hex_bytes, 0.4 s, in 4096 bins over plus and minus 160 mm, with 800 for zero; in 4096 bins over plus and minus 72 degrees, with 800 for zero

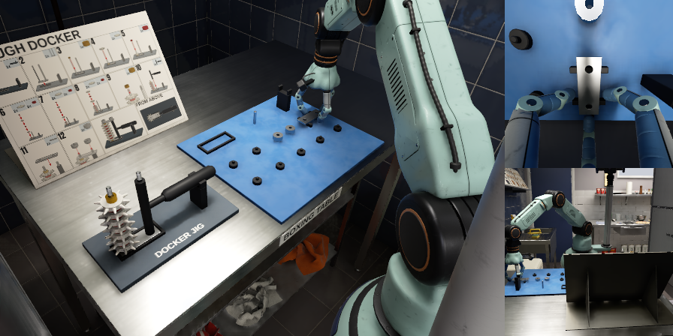R 207 569 931, 0 100 0, -27 0 96, 46, tips 0 -31 147, 27 15 147, -27 16 147. Base. Camera 598, 3 65 76, 100 -4 0

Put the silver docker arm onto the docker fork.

800800800800800800DFE8008727E87A27D27F08697CF7EE800800800
